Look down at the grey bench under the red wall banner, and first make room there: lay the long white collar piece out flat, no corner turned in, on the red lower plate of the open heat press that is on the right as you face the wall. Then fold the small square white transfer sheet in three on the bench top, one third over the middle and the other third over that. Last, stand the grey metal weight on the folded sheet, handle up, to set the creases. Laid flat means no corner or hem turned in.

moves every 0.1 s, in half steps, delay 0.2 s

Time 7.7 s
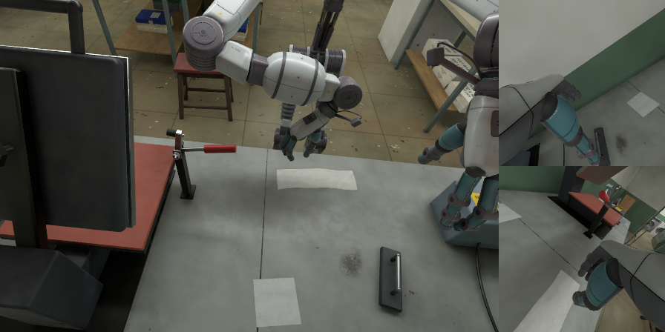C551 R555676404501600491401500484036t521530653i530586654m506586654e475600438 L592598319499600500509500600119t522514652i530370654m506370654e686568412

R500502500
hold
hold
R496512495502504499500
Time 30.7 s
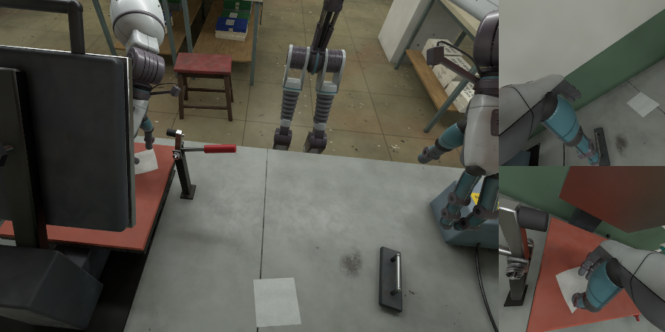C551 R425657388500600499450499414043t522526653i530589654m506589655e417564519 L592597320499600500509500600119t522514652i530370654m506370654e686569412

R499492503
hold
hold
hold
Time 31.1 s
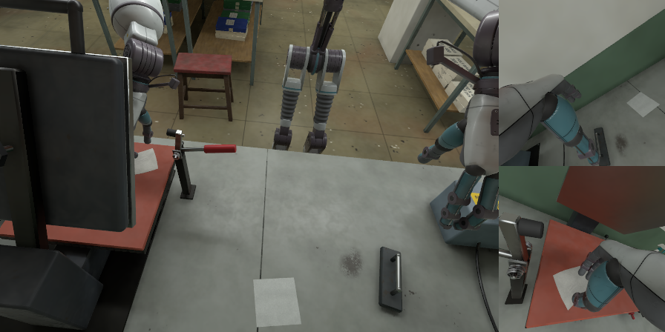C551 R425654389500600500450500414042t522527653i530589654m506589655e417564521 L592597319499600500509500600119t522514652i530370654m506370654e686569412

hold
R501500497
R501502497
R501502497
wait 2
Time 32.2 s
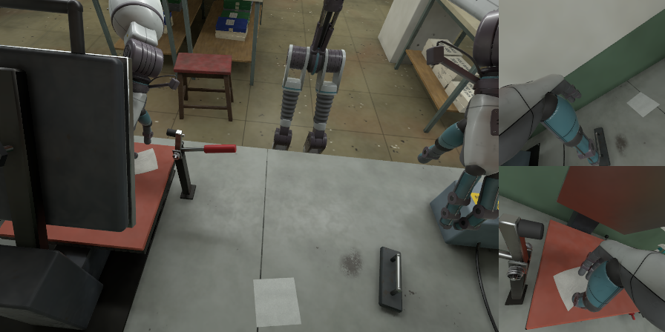C551 R425654389500600500450500414042t522527653i530589654m506589655e417564520 L592597320499600500509500600119t522514652i530370654m506371654e686569412

Li494500499m503552443
Lm503525457
hold
Lm500501494
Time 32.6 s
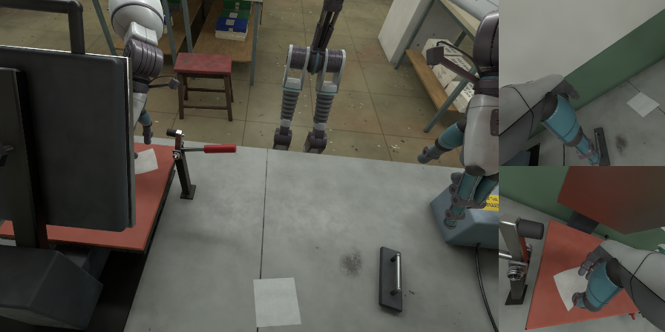C551 R425654389500600500450500414042t522527653i530589654m506589655e417564520 L592597320499600500509500600087t522514652i522371653m508443605e686569412

hold
R503500505504498498500 L496506500499504498500t500497501i500511502m500500499
R504498518507498497500 L485518501496510495500t500493501i500514502
R508496536513496494500 L474532501491516491500t500490501i500515501
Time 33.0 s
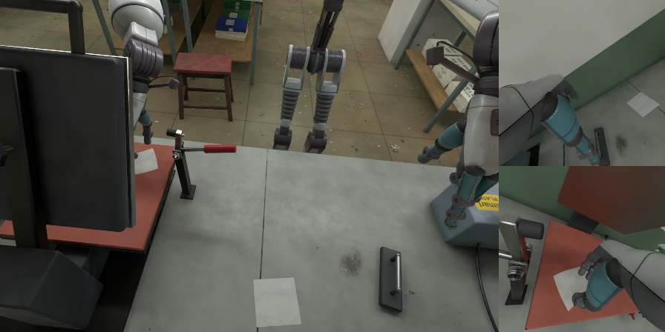C551 R425654389500600500450500413042t522527653i530589654m506589655e417564520 L592597319499600500509500600085t522514652i522371653m509445593e686569412

R511496552519494489500 L464542504490522487500t500490500i500511500
R519496564524492486500 L457548503487526486500t500490500i500511500
R529498570527488487500 L453552503486530484500t500490500i500506500e485514496
R543504568524482489500 L453558503486532484500t500489500i500505500e483514497
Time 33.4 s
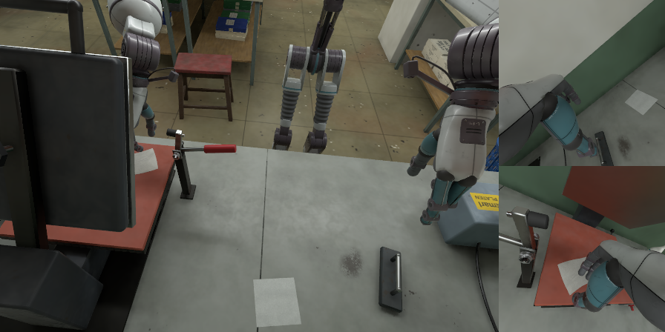C551 R427654398505599511453512412042t522527653i530589654m506589655e416563523 L586604320506600493522505597064t522502653i522390654m509446593e684571412

R561510559518474491500 L453558503486532484500t500498500i500502500
R576518548513470494500 L451558503486532484500t499500500i500503500m500500499
R583524536507468497500 L452560505486532484500t500499500i500501500m500500499
R585526526501468497500 L453558503484532485500t500495500m499500500
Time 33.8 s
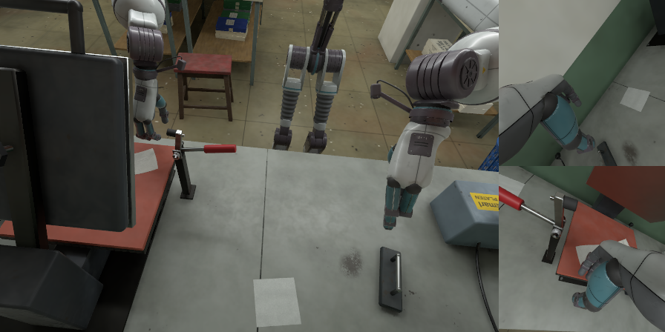C551 R440655413508596527470528409042t522527653i530589654m506589655e416561529 L575618320516596479547511588052t522494653i522396654m509446593e679576411

R587526521499466498500 L453558503484532485500t500495500m500500501
R588526518497466499500 L453558504485532483500t500499500i500501500m501500500e478516495
R590524517498468501500 L452556505485532483500t499500500m500500499e476512496
R589522515496468502500 L451560503486532484500t500498500i499500500m499500500e474516497
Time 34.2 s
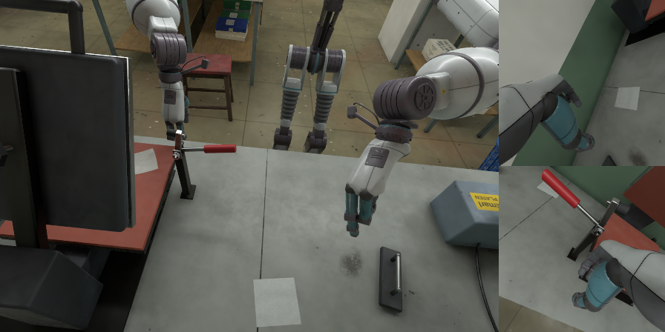C551 R457661417502596528493528404042t522527653i530589654m506589655e416562528 L565630320521591464567513573048t521489653i522397654m509446593e674580410

R589518511494468501500e502504472 L454558502484532485500m499500500e475518499
R591518510492468502500 L455560504486532484500e474520497
R592514507492468502500 L455560503486532484500e472520498
R593514509493468503500 L453562500484532485500e468520498
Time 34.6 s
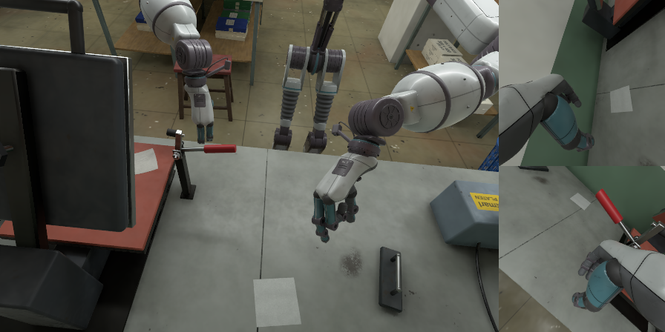C551 R474665420495597524513525404042t522527653i530589654m506589655e416564524 L556640320522585452582511556046t521488653i521397654m508446593e669583409

R591512506491470504500 L453562498484532485500e464518499
R592514507490470502500 L452568492484530485500e458524500
R594514506490468502500 L449576486482530486500e452530501
R589512506490470502500 L450586479481530487500e444540502
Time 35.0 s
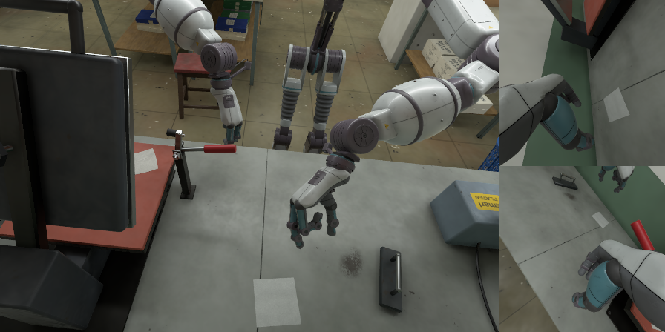C551 R495668421486598515536519409042t522527653i530589654m506589655e418567513 L545654318518575436594505533046t521488653i521397654m508446593e660588409

R582510505493472503500 L453588467480526490500e437548508
R569510505495476503500 L457588456479522492500e430558515
R553508504494482501500 L462588452480516496500e422568522
R532504502496488500500 L468574455484512499500e426564526
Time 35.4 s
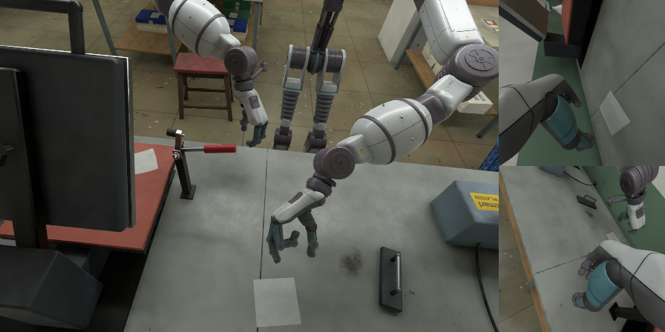C551 R512670422481598506554515417042t522527653i530589654m506589655e421572503 L534672311511564424599500514046t521488653i521397654m508446593e646597410

R514502502 L476556467487510500500e439552525
L486534480491506500500
L496516491
R500500500 L499504498498500501500
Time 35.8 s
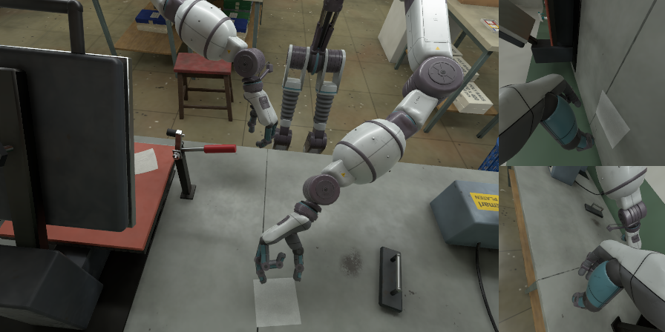C551 R517671422480598503558514420042t522527653i530589654m506589655e421573500 L529685304506556418600499507046t521488653i521397654m508446593e633607414

hold
hold
hold
hold
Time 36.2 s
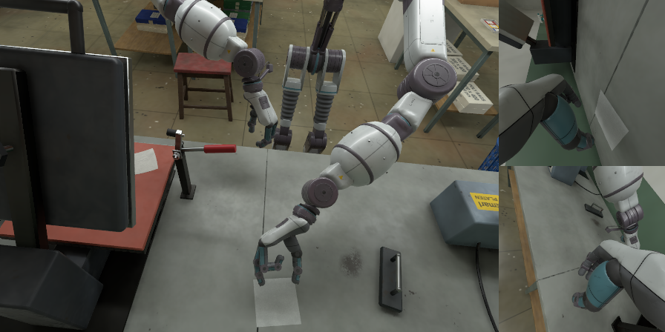C551 R517671422481598503558514420042t522527653i530589654m506589655e421573500 L529685303505556417600500506046t521488653i521397654m508446593e632608415

R482496500502506499500
R461492496504514498500
R434486496505524496500
R416482496506532495500
R402480493509536496500
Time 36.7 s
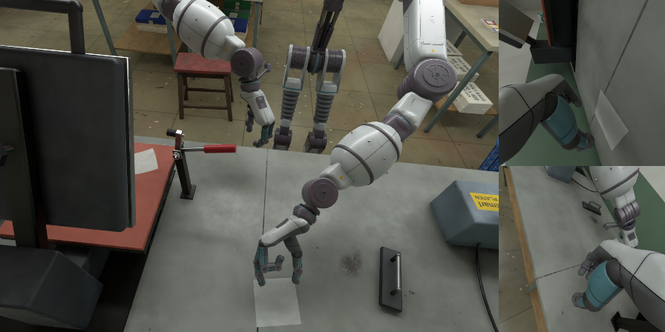C551 R511670422482598506553514416042t522527653i530589654m506589655e420571506 L529685303505556417600500507046t521488653i521397654m508446593e633608415

R399478492509536496500
R399478492508538494500
R399478492508538494500
R397480493507538497500
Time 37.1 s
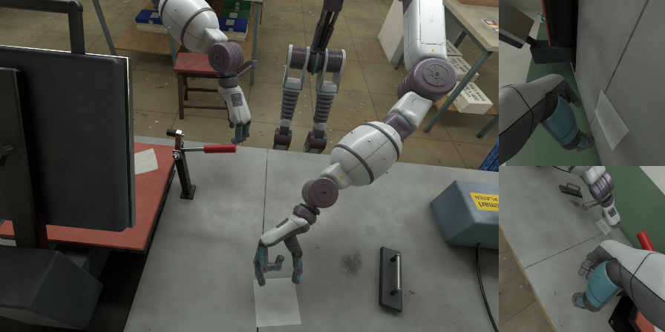C551 R491665421489598515530518406042t522527653i530589654m506589655e417566519 L529685303505556417600500507046t521488653i521397654m508446593e633608415

R396480491507538497500
R397480489505538497500
R396478485505538496500
R397480484503538496500
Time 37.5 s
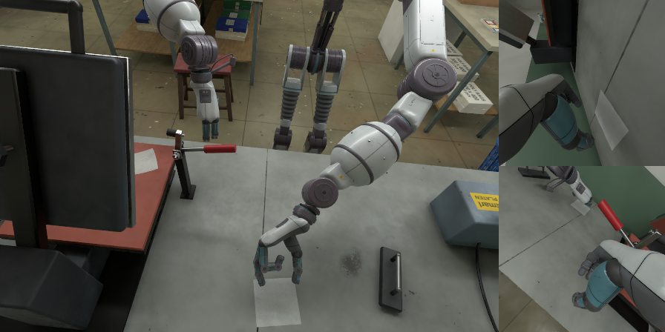C551 R470661420498597522504522403042t522527653i530589654m506589655e416562528 L529685303505556417600500507046t521488653i521397654m508446593e633608415

R397480483501538497500
R398482480500538500500
R396480476498538501500
R397484469496538502500
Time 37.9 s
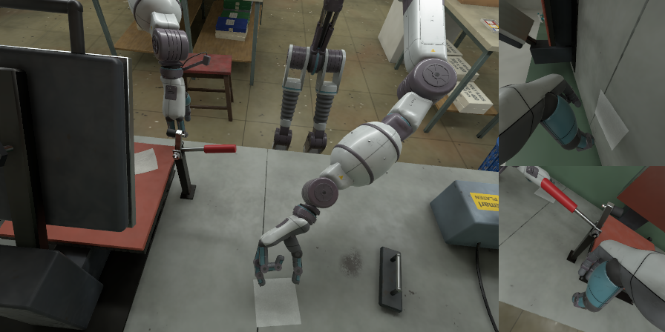C551 R449656416508597523478524406042t522527653i530589654m506589655e416561533 L529685303505556417600500507046t521488653i521397654m508446593e633608415

R400486461495538503500
R405492448493536503500
R409496439489534505500
R416500429486532509500e501504451
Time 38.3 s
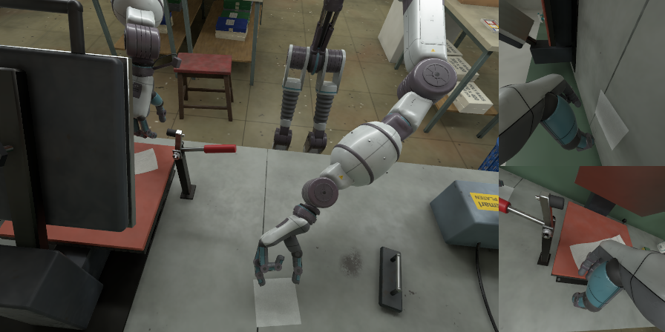C551 R430653410514597519456523413042t522527653i530589654m506589655e416560532 L529685303505556417600500507046t521488653i521397654m508446593e633608415

R422502424487532510500e504506443 L502500499
R417500413484534512500e506508433
R418502415485532511500
R424508423485530511500
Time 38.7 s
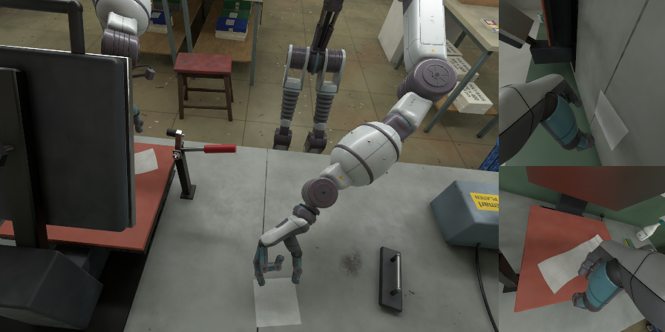C551 R413653397514599508436515425042t522527653i530589654m506589655e416562523 L529685304506556417600500507046t521488653i521397654m508446593e633608415

R426504422485530511500 L500500500
R429504425485530511500
R434504430487528510500
R446504442489522510500
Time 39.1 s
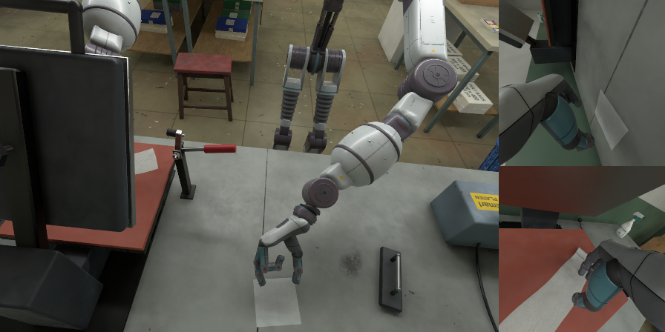C551 R393653377507600494418503443042t522527653i530589654m506589655e419566505 L529685303506556417600500507046t521488653i521397654m508446593e633608415

R462502456493516508500
R481502478495508504500
R497502493497502504500
hold
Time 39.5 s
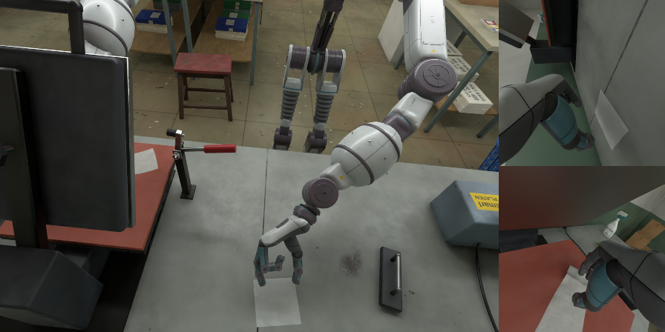C551 R382654366502599488410496456042t522527653i530589654m506589655e422569495 L529685303506556417600500507046t521488653i521397654m508446593e633608415

hold
hold
hold
R499502498
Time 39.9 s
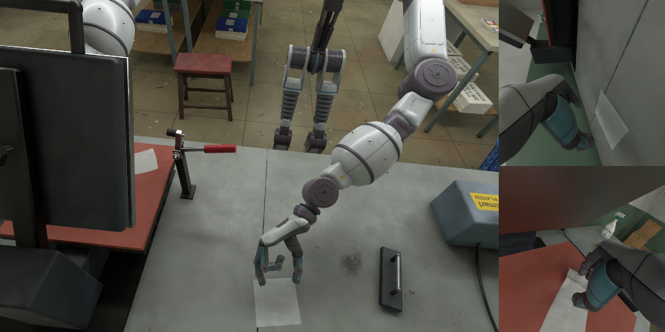C551 R382654366501599487410495457042t522527653i530589654m506589655e422569495 L529685303505556417600500507046t521488653i521397654m508446593e633608415

hold
hold
R500500500
hold
hold
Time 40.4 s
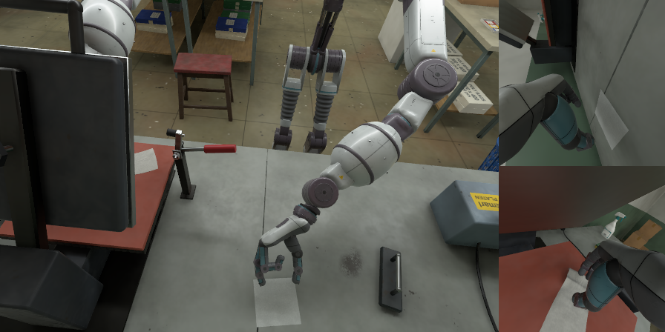C551 R382654366501599487410495456042t522527653i530589654m506589655e423569495 L529685303505556417600500507046t521488653i521397654m508446593e633608415

R514502507502494499500e497490508
R531502514503488501500
R548502522504480503500
R562504528505472502500
R573506532507468501500
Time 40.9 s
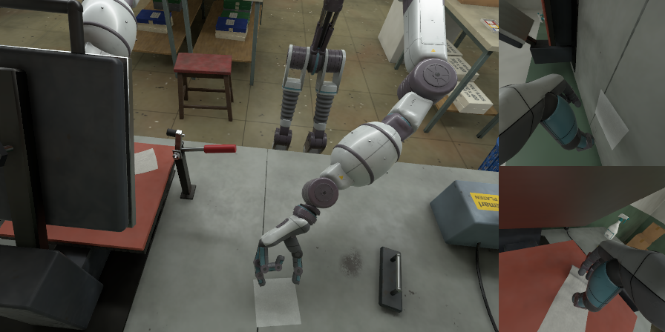C551 R388655368500599489414494449042t522527653i530589654m506589655e421568499 L529685303506556417600500507046t521488653i521397654m508446593e633608415

R578506534507466501500
R581506535509466500500
R579506536509466500500
R578506534507466501500
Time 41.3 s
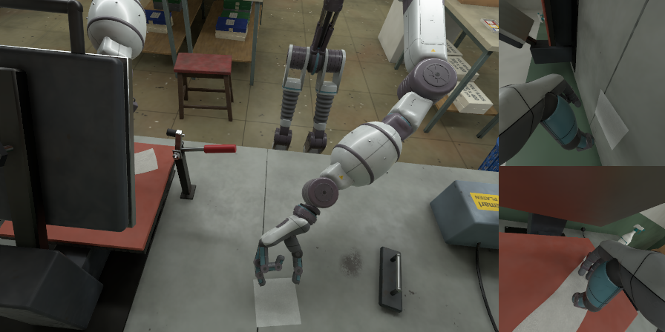C551 R404656375500600494429496430042t522527653i530589654m506589655e419566507 L529685303506556417600500507046t521488653i521397654m508446593e633608415

R574508531507468501500
R558512525506474499500
R542520518505482497500
R522526509504490498500e500496496
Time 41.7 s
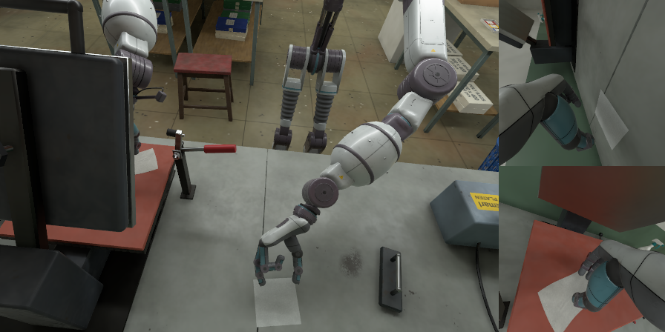C551 R419658382499600499446498416042t522527653i530589654m506589655e418566513 L529685303505556417600500507046t521488653i521397654m508446593e633608415

R508526503
R500524500
R500522500
R504514500
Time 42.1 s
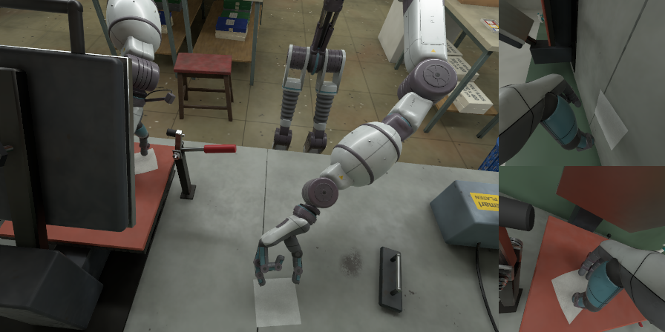C551 R422663383500600500450500414042t522527653i530589654m506589655e418566513 L529685303505556417600500507046t521488653i521397654m508446593e633608415

R510508502
R518508505
R523508507i500500501
R528508507t501498501i500499501 L499500498
